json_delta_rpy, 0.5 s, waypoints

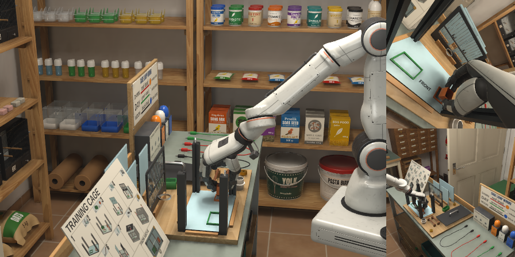R 510 145 87, 8 -30 -95, 92 38 -4, 30, tips 21 40 176, 34 92 178, 9 92 178, -14 61 79, -31 59 72. Base. Camera -323 1701 889, 49 -81 -32, -86 -52 -1

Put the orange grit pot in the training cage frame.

{"arm": {"position": {"x": -0.1, "y": 0.3, "z": -6.3}, "rotation": {"roll": 0.2, "pitch": -0.4, "yaw": 0.1}, "grip": 0.11, "thumb": {"thumb_x": 1.0, "thumb_y": 14.9, "thumb_z": -4.0}, "index": {"index_x": -1.0, "index_y": -6.4, "index_z": -1.5}, "middle": {"middle_x": -0.4, "middle_y": -7.0, "middle_z": -2.5}, "ring": {"ring_x": -0.4, "ring_y": -0.3, "ring_z": 0.0}, "little": {"little_x": 0.7, "little_y": -0.3, "little_z": 0.6}}}
